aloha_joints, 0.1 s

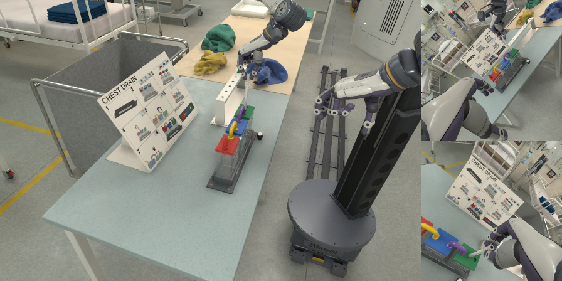R joints 90 23 -95 107 57 -103 119, 533 -68 289, 0 2 -100, 80 -60 -2, 3, tips 16 36 124, 24 56 125, 6 54 125, -9 40 60, -20 38 56. L joints -44 101 45 111 117 -55 -34, 472 326 358, 0 0 -100, -56 83 0, 81, tips 15 2 125, 24 -95 125, 6 -95 126, -10 -40 66, -21 -38 59. Torso joints 816. Camera 902 741 724, -22 -74 -63, -96 28 0
[-0.760, 1.763, 0.778, 1.937, 2.046, -0.966, -0.593, 0.85, 0.015, 0.002, 0.125, 0.024, -0.095, 0.125, 0.006, -0.095, 0.126, -0.010, -0.040, 0.066, -0.021, -0.038, 0.059, 1.573, 0.394, -1.666, 1.872, 0.996, -1.794, 2.085, 0.03, 0.016, 0.036, 0.124, 0.024, 0.056, 0.125, 0.006, 0.054, 0.125, -0.009, 0.040, 0.060, -0.020, 0.038, 0.056, 0.816]

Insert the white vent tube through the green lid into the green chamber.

[-0.760, 1.763, 0.778, 1.937, 2.046, -0.966, -0.593, 0.85, 0.015, 0.002, 0.125, 0.024, -0.095, 0.125, 0.006, -0.094, 0.125, -0.010, -0.040, 0.066, -0.021, -0.039, 0.059, 1.571, 0.394, -1.668, 1.873, 0.992, -1.793, 2.088, 0.00, 0.016, 0.045, 0.122, 0.023, 0.051, 0.124, 0.006, 0.050, 0.123, -0.010, 0.040, 0.059, -0.020, 0.038, 0.056, 0.816]
